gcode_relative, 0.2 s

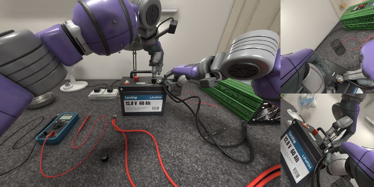R 551 -144 179, 40 1 -92, 81 47 35, 0, tips 33 78 94, 29 110 121, 5 41 64, -10 37 59. L 617 -71 227, 1 0 -100, -89 45 -1, 33, tips 15 -23 124, 23 -71 126, 6 -71 125, -10 -40 67. Base. Head 0 29. Camera 201 0 348, 88 0 -48, 0 -100 0

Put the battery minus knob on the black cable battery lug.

T2 G91 G1 X0.2 Y1.7 Z-2.5 A0.0 B0.0 C4.2 S33.4
